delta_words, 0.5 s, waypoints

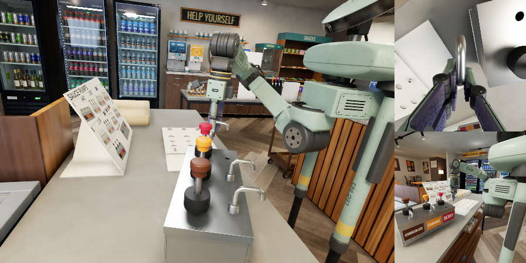R 67 216 664, -4 100 -2, -32 -3 -95, 7. Base. Camera 397, 3 34 94, 100 -8 0

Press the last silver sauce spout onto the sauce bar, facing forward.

R right 45 up 4 near 102 tipnear 1 ccw 13 tipright 1 close 7 B500500500
